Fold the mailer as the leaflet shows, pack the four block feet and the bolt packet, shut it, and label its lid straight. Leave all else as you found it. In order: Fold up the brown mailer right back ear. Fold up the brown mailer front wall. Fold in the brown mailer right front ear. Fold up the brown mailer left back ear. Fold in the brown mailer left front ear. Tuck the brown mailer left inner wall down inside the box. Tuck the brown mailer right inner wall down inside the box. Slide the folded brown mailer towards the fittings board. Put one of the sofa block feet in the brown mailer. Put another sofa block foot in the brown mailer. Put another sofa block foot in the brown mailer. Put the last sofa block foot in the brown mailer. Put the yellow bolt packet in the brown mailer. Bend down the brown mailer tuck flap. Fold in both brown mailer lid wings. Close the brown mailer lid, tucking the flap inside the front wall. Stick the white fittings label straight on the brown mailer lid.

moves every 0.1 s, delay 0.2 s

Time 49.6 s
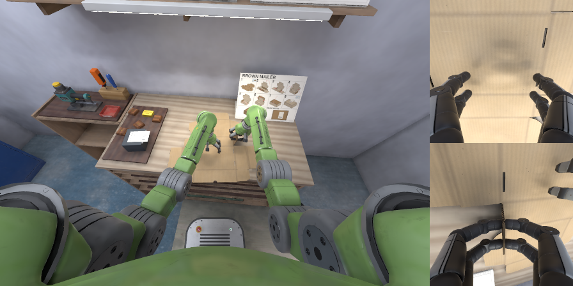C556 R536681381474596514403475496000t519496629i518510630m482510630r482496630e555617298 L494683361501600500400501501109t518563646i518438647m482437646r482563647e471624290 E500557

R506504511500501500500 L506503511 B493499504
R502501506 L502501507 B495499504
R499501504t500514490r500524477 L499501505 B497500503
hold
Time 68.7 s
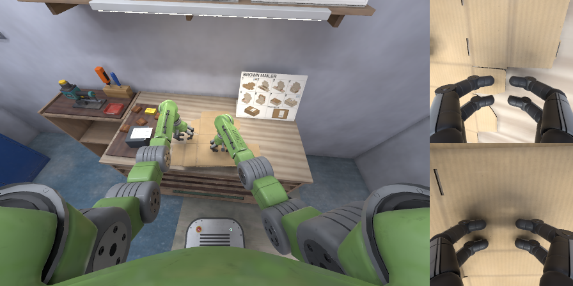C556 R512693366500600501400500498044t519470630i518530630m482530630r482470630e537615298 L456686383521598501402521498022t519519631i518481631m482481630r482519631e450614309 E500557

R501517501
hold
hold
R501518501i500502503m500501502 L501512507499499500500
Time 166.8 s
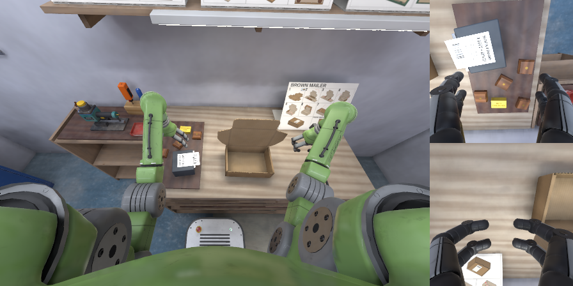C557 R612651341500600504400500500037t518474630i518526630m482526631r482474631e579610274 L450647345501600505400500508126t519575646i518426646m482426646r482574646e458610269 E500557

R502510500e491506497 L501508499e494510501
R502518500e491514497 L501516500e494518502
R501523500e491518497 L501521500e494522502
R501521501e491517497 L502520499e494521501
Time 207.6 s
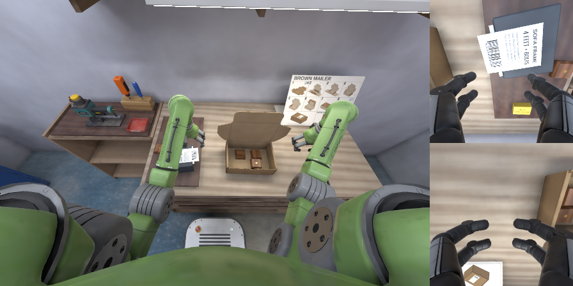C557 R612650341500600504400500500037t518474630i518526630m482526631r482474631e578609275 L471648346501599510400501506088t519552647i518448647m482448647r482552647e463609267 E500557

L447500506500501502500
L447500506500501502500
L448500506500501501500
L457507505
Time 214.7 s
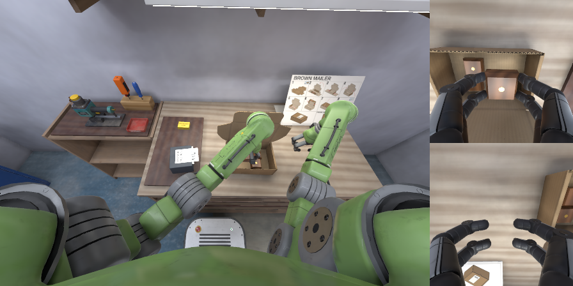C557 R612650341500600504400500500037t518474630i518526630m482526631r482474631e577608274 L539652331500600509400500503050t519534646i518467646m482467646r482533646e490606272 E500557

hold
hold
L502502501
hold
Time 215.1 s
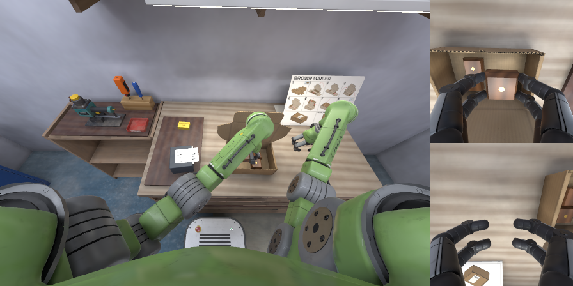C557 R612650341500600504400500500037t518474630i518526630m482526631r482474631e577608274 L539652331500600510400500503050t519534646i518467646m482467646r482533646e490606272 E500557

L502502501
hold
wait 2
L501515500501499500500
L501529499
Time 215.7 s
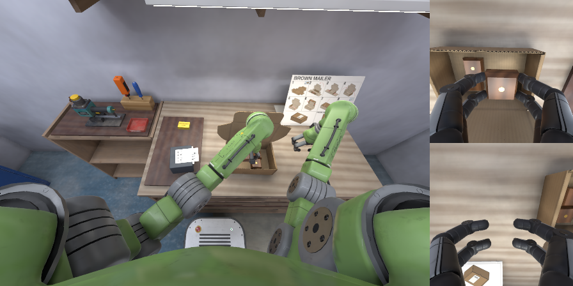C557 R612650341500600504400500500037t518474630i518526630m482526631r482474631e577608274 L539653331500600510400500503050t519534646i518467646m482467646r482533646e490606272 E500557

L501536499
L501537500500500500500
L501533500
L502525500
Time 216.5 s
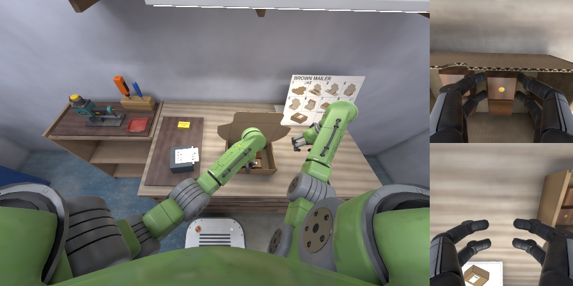C557 R612650341500600504400500500037t518474630i518526630m482526631r482474631e577608274 L539674331500600510400500502050t519534646i518467646m482467646r482533646e489615271 E500557

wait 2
Lt500492499i500512498m500512498r500487498
Lt500501500i500501500m500501500r500499500
Li500499500m500499500r500501500
Lt500501500i500499500m500499500r500501500
Lt500501500i500498500m500498500r500501500
Lt500502500i500498500m500498500r500502500
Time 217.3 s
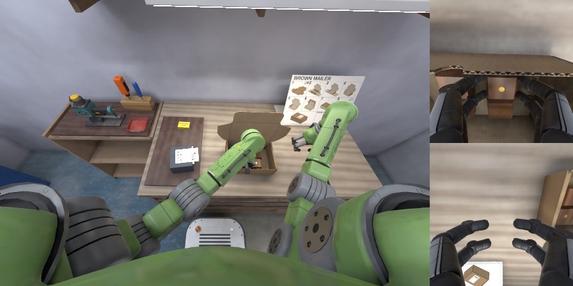C557 R612650341500600504400500500037t518474630i518526630m482526631r482474631e577608274 L539675331500599510400500502054t519536647i518466646m482465646r482535647e488616271 E500557

Lt500508500i500491500m500491500r500509500
Lt500510500i500489500m500489500r500511500
Lm500491500r500508500
hold
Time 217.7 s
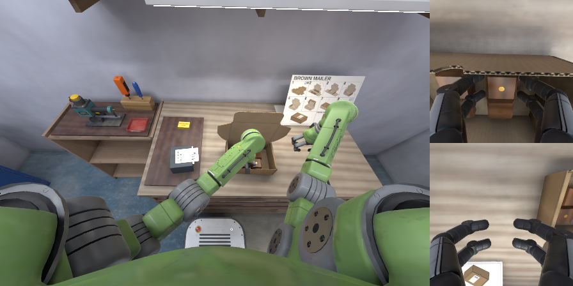C557 R612650341500600504400500500037t518474630i518526630m482526631r482474631e577608274 L539675331500599510400500502064t519541647i518460647m482460647r482540647e488616271 E500557

hold
hold
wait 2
L501498500
L501492500
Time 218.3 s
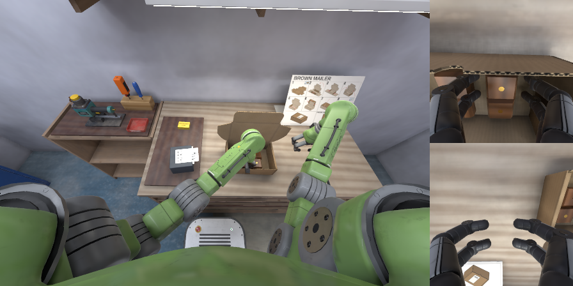C557 R612650341500600504400500500037t518474630i518526630m482526631r482474631e578608274 L539675331500599510400500502076t519546647i518454646m482454646r482546647e488616271 E500557

L502481500
L503470501
L502464501
L502462500
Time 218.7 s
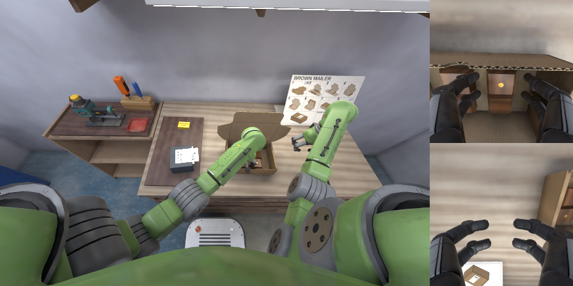C557 R612650341500600504400500500037t518474630i518526630m482526631r482474631e577608274 L539670331501599510400500502076t519546647i518454646m482454646r482546647e488614271 E500557

L490469500
L469482501
L455492502
L451495503499498501500
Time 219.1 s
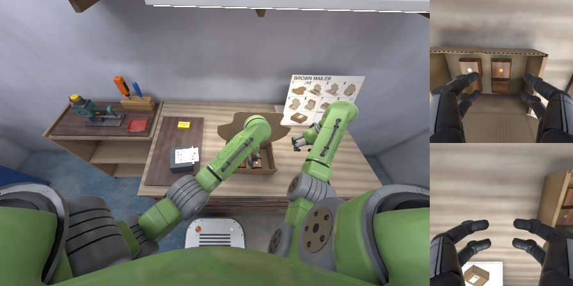C557 R612650341500600504400500500037t518474630i518526630m482526631r482474631e577608274 L537655331501599511400500502077t519546647i518454646m482454646r482546647e488607271 E500557

L451495507499492501500e469505489
L452496513500484501500
L454497517500478501500
L454497519499476501500
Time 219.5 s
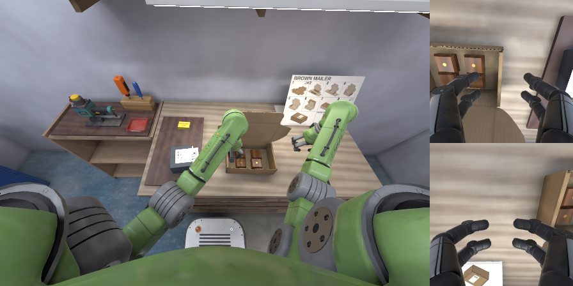C557 R612649341500600504400500500037t518474630i518526630m482526631r482474631e578608275 L516650333501599510400501497077t519546647i518454646m482454646r482546647e477608266 E500557

L453498518499476502500
L453497518500477502500
L459497524501477501500
L468499534500477501500
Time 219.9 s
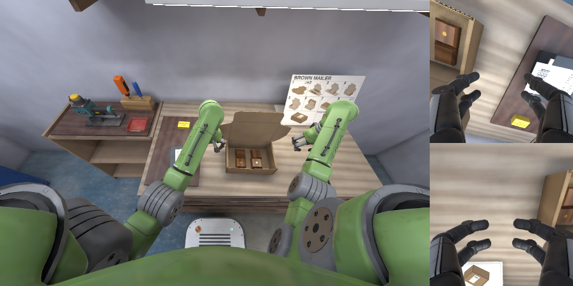C557 R612649341500600504400500500037t518474630i518526630m482526631r482474631e578608275 L495649340497600509407500463077t519546647i518454646m482454646r482546647e471606267 E500557

L475501542500477501500
L477501545501476501500
L477501545501476501500
L477500545501477500500
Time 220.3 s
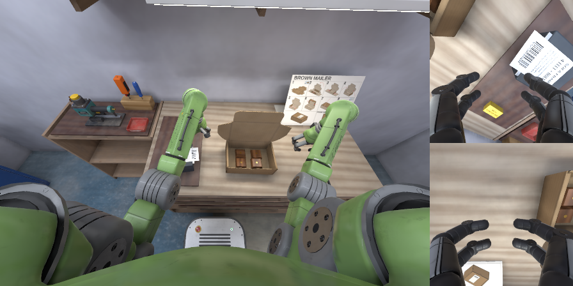C557 R612649341500600504400500500037t518474630i518526630m482526631r482474631e578608275 L479648354493600506426499433077t519546647i518454646m482454646r482546647e469602278 E500557

L477500545502477500500
L477500545502477501500
L477500545502477501500
L478500545502477500500
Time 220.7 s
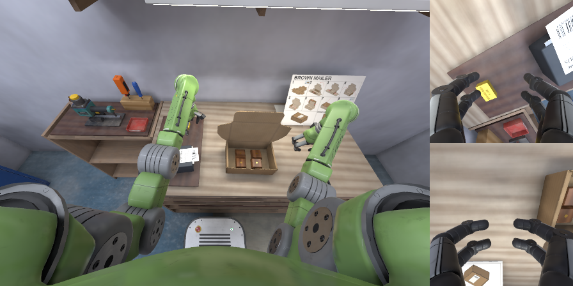C557 R612649341500600504400500500037t518474630i518526630m482526631r482474631e578608274 L468648374491600503454498411077t519546647i518454646m482454646r482546647e467595296 E500557

L483506536502482500500
L490519520502490500500
L497525508502495500500
L500518503
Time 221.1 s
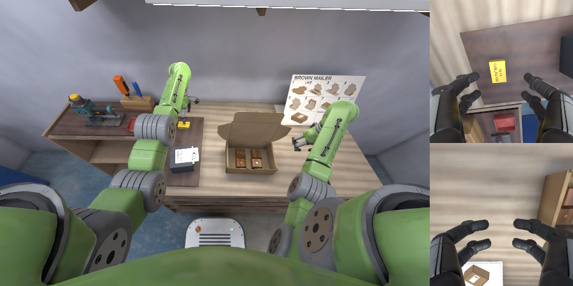C557 R612649340500600504400500500037t518474630i518526630m482526631r482474631e578608274 L458649392490599499485498401077t519546647i518454646m482454646r482546647e464583315 E500557

L501509501
hold
L502502499
hold
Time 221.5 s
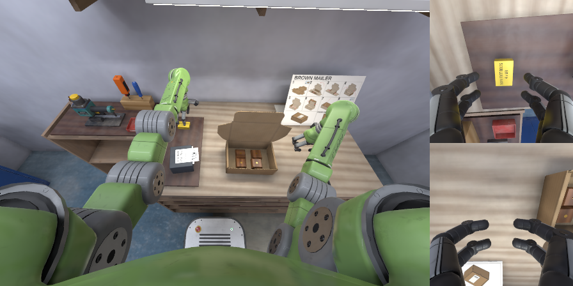C557 R612649340500600504400500500037t518474630i518526630m482526631r482474631e578608274 L456657395490599500490499401077t519546647i518454646m482454646r482546647e463585318 E500557

hold
hold
hold
L501498497
hold
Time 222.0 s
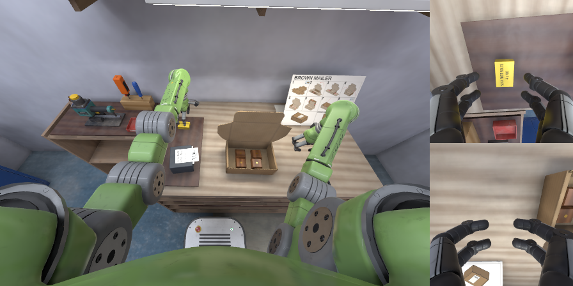C557 R612649340500600504400500500037t518474630i518526630m482526631r482474631e578608274 L456657395490600501490500401077t519546647i518454646m482454646r482546647e463585317 E500557

hold
L501500498
hold
Lt500499500i500501500m500501500r500499500
L500511496500498501500t500495500i500505500m500505500r500495500
L498525493500495501500
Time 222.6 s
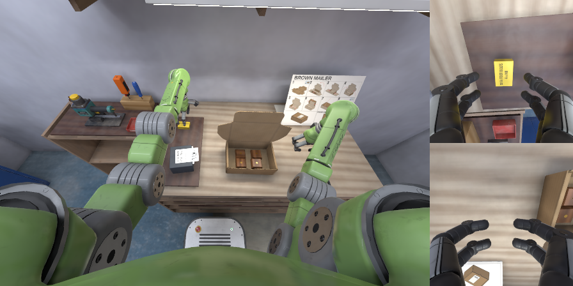C557 R612649340500600504400500500037t518474630i518526630m482526631r482474631e578608274 L456657394490599501490500401077t519546647i518454646m482454646r482546647e463586317 E500557

L498529493500496500500t500495500i500505500m500505500r500495500
L499524496t500495500i500505500m500505500r500495500
L501517498t500495500i500505500m500505500r500495500
L502512499t500495500i500505500m500505500r500495500
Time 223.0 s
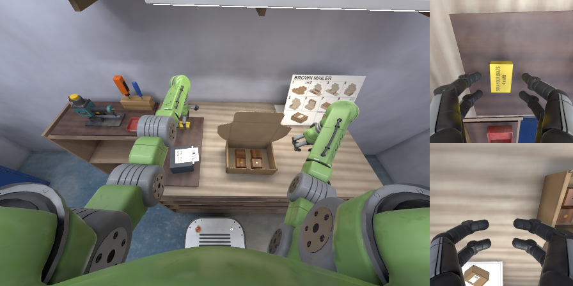C557 R612649340500600504400500500037t518474630i518526630m482526631r482474631e578608274 L455665393490599500494499400067t519541647i518458646m482458646r482541647e463590316 E500557

L502508499t500495500i500505500m500505500r500495500
L501505498t500495500i500505500m500505500r500495500
Lt500495500i500505500m500505500r500495500
Lt500495500i500505500m500505500r500495500
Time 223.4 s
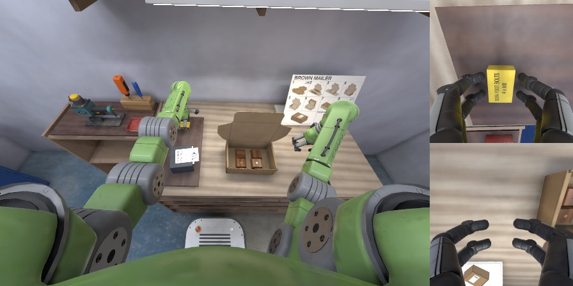C557 R612649340500600504400500500037t518474630i518526630m482526631r482474631e578608274 L455671393490599500494499400056t519535647i518464646m482464646r482536647e463591317 E500557

Lt500495500i500505500m500505500r500495500
Lt500495500i500505500m500505500r500494500
Lt500495500i500505500m500505500r500494500e490510501
Lt500498500i500502500m500502500r500498500e490510501
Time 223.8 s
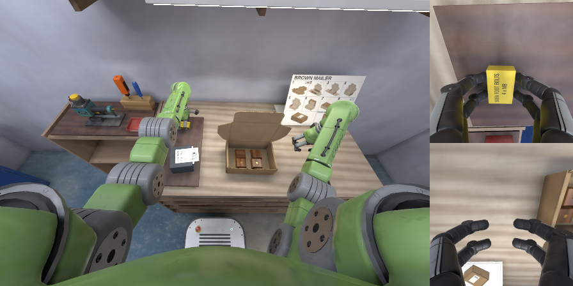C557 R612649340500600504400500500037t518474630i518526630m482526631r482474631e578608274 L455672393490599500494500400044t519529647i518469647m482469647r482530647e463592317 E500557

Lt500492498i500511497m500511497r500489497
Lt500486495i500521494m500520494r500480493
Lt500483494i500525492m500525492r500476491
Lr500477492
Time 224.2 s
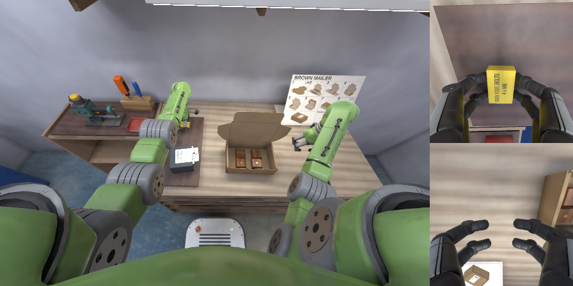C557 R612649340500600504400500500037t518474630i518526630m482526631r482474631e578608274 L455672393490599500494499400041t519528647i518470647m482470647r482528647e463594317 E500557

hold
hold
L502492498
L502482498
L502468498e491495496
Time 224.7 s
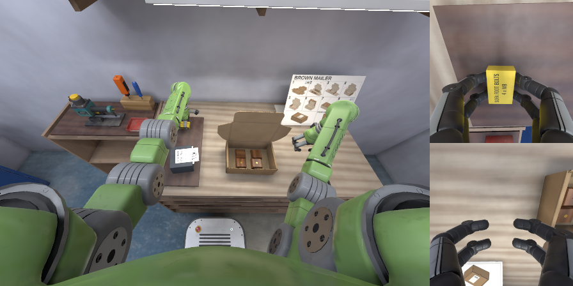C557 R612649340500600504400500500037t518474630i518526630m482526631r482474631e578608274 L455672393490599500494499400039t519526646i518471646m482471646r482527646e463594317 E500557

L502456497e491492497
L504453494500502501500
L508459487500506500500
L517477472499515500500
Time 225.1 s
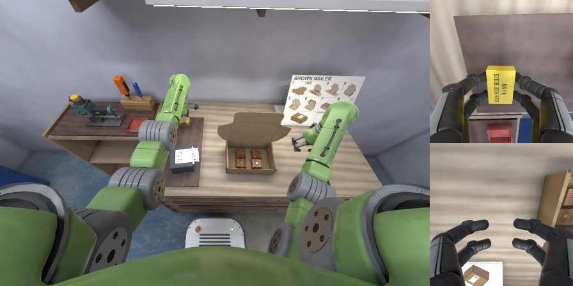C557 R612650340500600504400500500037t518474630i518526630m482526631r482474631e578608274 L456660392490599501494500400039t519526646i518471646m482471646r482527646e463593314 E500557

L525492458499523500500
L529500451499526501500
L529501450499527501500
L529501451498527500500
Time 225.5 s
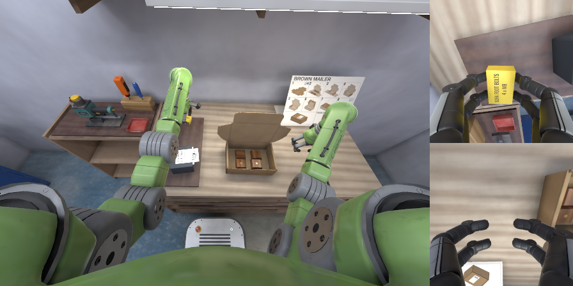C557 R612651340500600504400500500037t518474630i518526630m482526631r482474631e578609274 L462649381490599504473501404039t519526646i518471646m482471646r482527646e466597302 E500557

L530501451498527500500
L530502452498527500500
L530502454498527501500
L536503461498527501500
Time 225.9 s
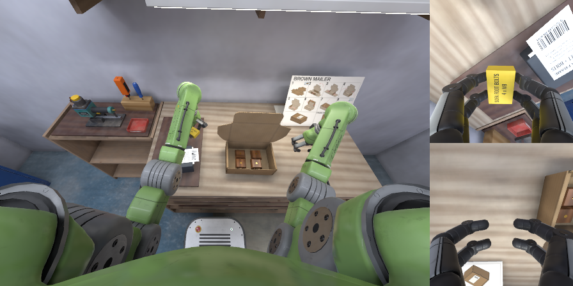C557 R612651341500600504400500500037t518474630i518526630m482526631r482474631e578609274 L474648360492599508437501422039t519526646i518471646m482471646r482527646e468607282 E500557

L543504471498526500500
L550505481498527500500
L554506488499527500500
L556506491499527500500e511507502
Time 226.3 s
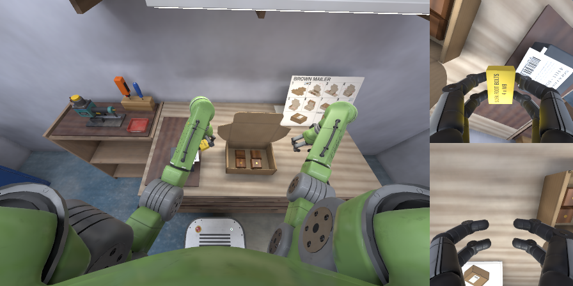C557 R612650341500600504400500500037t518474630i518526630m482526631r482474631e578609275 L490649344495599510411500454039t519526646i518471646m482471646r482527646e471610270 E500557

Re491499497 L556506492499525500500e512508505
L555506494499518499500
L555505496500511499500
L552505497
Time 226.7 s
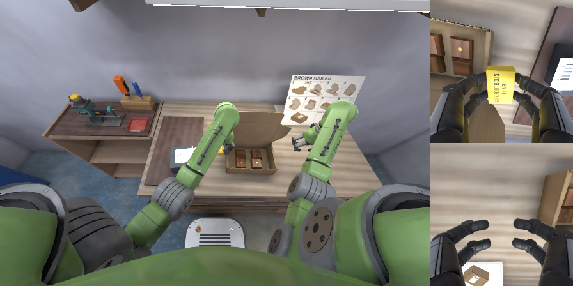C557 R612649341500600504400500499037t518474630i518526630m482526631r482474631e578608274 L513650339498599511400499492039t519526646i518471646m482471646r482527646e479611271 E500557

L546504498
L532503499
L517503500
L507502501
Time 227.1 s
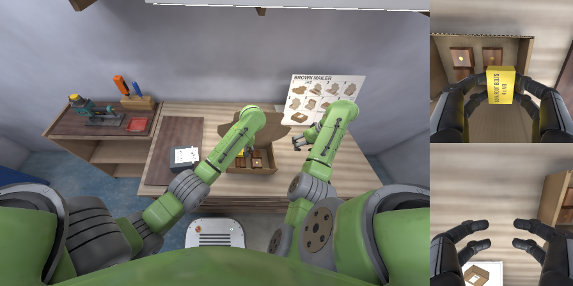C557 R612649341500600504400500500037t518474630i518526630m482526631r482474631e577607274 L535651338499599510400499502039t519526646i518471646m482471646r482527646e490608276 E500557

hold
hold
L502501500
hold
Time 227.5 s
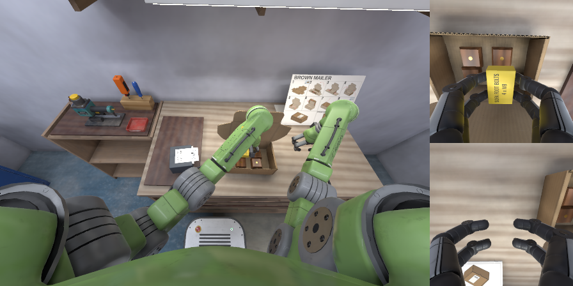C557 R612649341500600504400500500037t518474630i518526630m482526631r482474631e577607274 L539652338500599510400500502039t519526646i518471646m482471646r482527646e493607277 E500557

hold
L502502501
L502503502
hold
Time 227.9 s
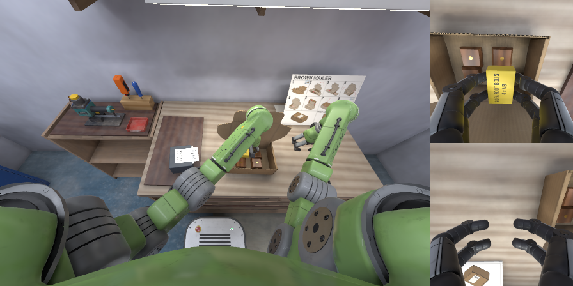C557 R612649341500600504400500500037t518474630i518526630m482526631r482474631e577607274 L539652338500599511400500502039t519526646i518471646m482471646r482527646e492607277 E500557

hold
hold
L502504500
L501509499
L501521499
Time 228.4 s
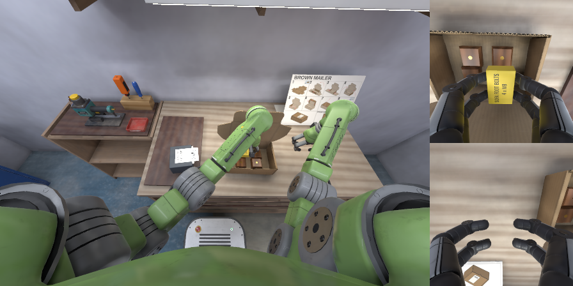C557 R612649341500600504400500500037t518474630i518526630m482526631r482474631e577607274 L539652338500599511400500502039t519526646i518471646m482471646r482527646e493607277 E500557

L501532500
L501532500
L501526500
L502518500
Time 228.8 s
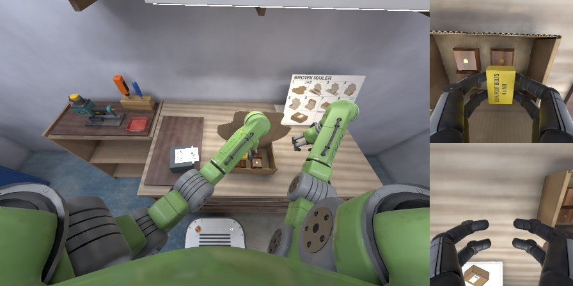C557 R612649341500600504400500500037t518474630i518526630m482526631r482474631e577607274 L539660338500599510400500502039t519526646i518471646m482471646r482527646e492611277 E500557

L502512500
hold
L501503500
hold
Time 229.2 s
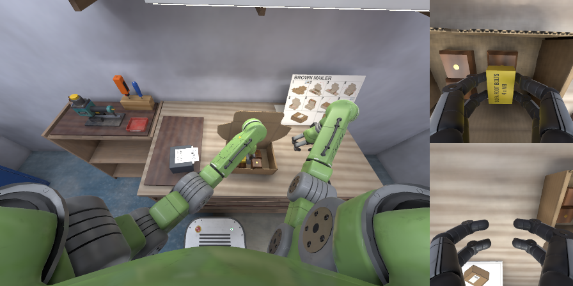C557 R612649341500600504400500500037t518474630i518526630m482526631r482474631e577607274 L539669338500599510400500502039t519526646i518471646m482471646r482527646e491614276 E500557

hold
Lt500488497i500519495m500519495r500483496
Lt500496499i500507499m500506499r500494499
Lt500501500i500499500m500499500r500501500
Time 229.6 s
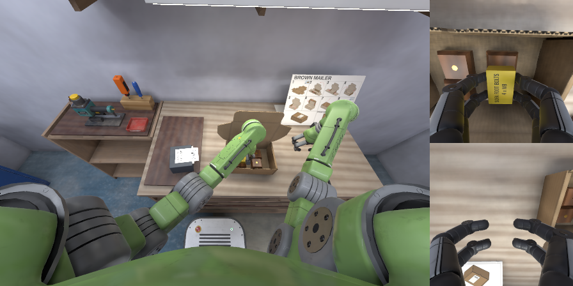C557 R612649341500600504400500500037t518474630i518526630m482526631r482474631e577607274 L539669338500599511400500502039t519526646i518471646m482471646r482527646e491615276 E500557

Lt500501500m500499500
L502501500t500501500i500498500m500498500r500501500
Lt500502500i500498500m500498500r500502500
Lt500506500i500495500m500495500r500506500
Lt500510500i500492500m500492500r500509500
Lt500508500i500494500m500494500
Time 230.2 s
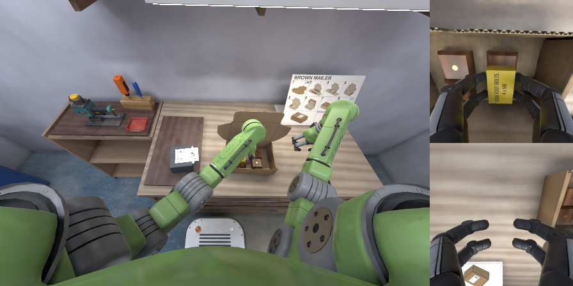C557 R612649341500600504400500500037t518474630i518526630m482526631r482474631e577607274 L539669338500599511400500502045t519529647i518468647m482468647r482529647e491615276 E500557

hold
hold
hold
Lr500501500
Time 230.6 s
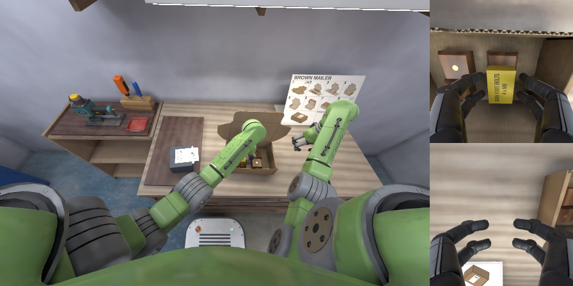C557 R612649341500600504400500500037t518474630i518526630m482526631r482474631e577607274 L539669338500599511400500502061t519538647i518462647m482462647r482538647e491615276 E500557

hold
L502500500
L502494500
L502486500
L502469501
L499457500
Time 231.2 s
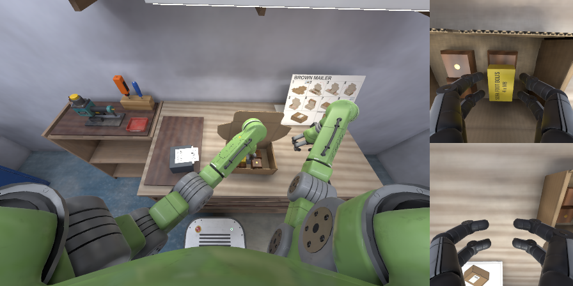C557 R612649341500600504400500500037t518474630i518526630m482526631r482474631e577607274 L539667338500599511400500502061t519538647i518462647m482462647r482538647e491614276 E500557

L486469496
L472488491
L466497490
L465498490
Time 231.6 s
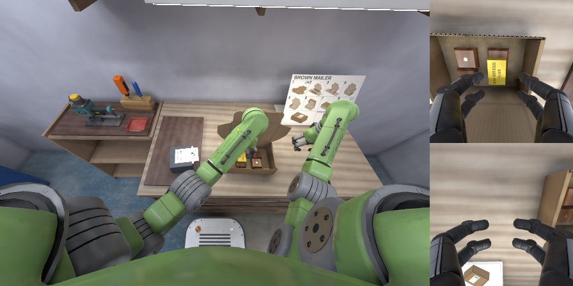C557 R612649341500600504400500500037t518474630i518526630m482526631r482474631e577607274 L534653337500599511400500502061t519539647i518461647m482462647r482538647e490609275 E500557

L465498490499500501500
L468499490
L481500494
hold
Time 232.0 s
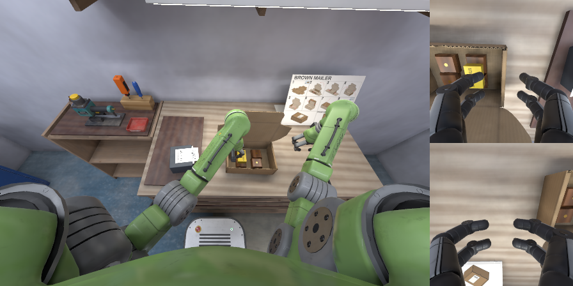C557 R612649341500600504400500500037t518474630i518526630m482526631r482474631e578607274 L519651332501599511400501502061t519539647i518461647m482462647r482538647e480611268 E500557

L501501500
hold
hold
R501496500 L501496500
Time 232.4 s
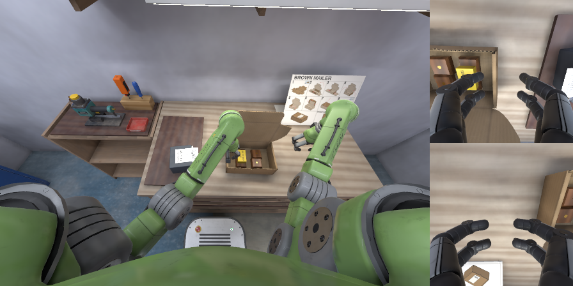C557 R612649341500600504400500500037t518474630i518526630m482526631r482474631e578607275 L516651331500599510400500502061t519539647i518461647m482462647r482538647e477611266 E500557

R501489500e491490498 L501488500e492497497
R502491500e491490497 L501490500e492497497
R502496500e491492497 L502495500e491498496
R502498500e491494497 L502497500e491498496
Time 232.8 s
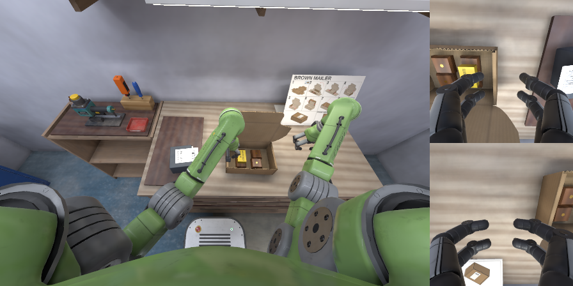C557 R612646341500600505400500500037t518474630i518526630m482526631r482474631e578606275 L516648332500599511400500502061t519539647i518461647m482462647r482538647e477611266 E500557

R502498500e491494497 L502498500e490499496
R501499500e491495497 L502499500e490500495
R501500500e491495497 L501499500e490500495
R502499500e491494497 L501497500e490499496
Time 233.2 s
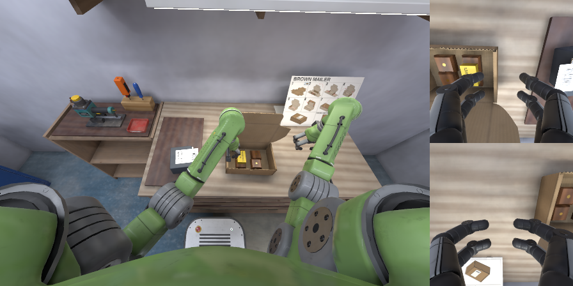C557 R612646341500600504400500500037t518474630i518526630m482526631r482474631e578606275 L516649331500599510400500502061t519539647i518461647m482462647r482538647e477611266 E500557

R502498500e491494497 L502497500e490499496
R501499500e491495497 L502498500e490499495
R501499501e491495497 L502499500e490499495
R502498501e491494497 L501497500e490499496
